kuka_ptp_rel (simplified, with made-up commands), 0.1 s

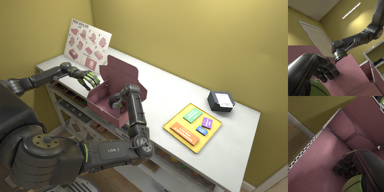R joints 54 24 -59 83 79 -68 -48, 498 -24 838, 9 1 -100, -1 100 1, 51, tips 15 14 124, 21 80 125, 4 81 125, -13 80 121, -27 83 110. L joints 30 37 -26 80 131 -72 -85, 473 132 925, 6 -79 -61, -5 61 -79, 51, tips 15 -13 124, 21 -79 125, 4 -80 125, -12 -81 122, -27 -79 112. Torso joints 409. Base. Camera 6 -512 1565, 63 40 -67, 58 -81 7

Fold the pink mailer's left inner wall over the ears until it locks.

R: GRIP(55.0)
R: SET_thumb({thumb_x 0.4, thumb_y -1.2, thumb_z 1.0})
L: PTP_REL {A1 0.05, A2 -0.93, A3 0.00, A4 -1.30, A5 -0.88, A6 0.29, A7 -1.78}
L: GRIP(48.2)
L: SET_thumb({thumb_x 0.0, thumb_y -2.5, thumb_z 0.0})
L: SET_index({index_x 0.9, index_y 0.9, index_z -0.1})
L: SET_ring({ring_x 0.0, ring_y 2.8, ring_z 0.0})
L: SET_little({little_x 0.0, little_y 3.1, little_z 0.0})
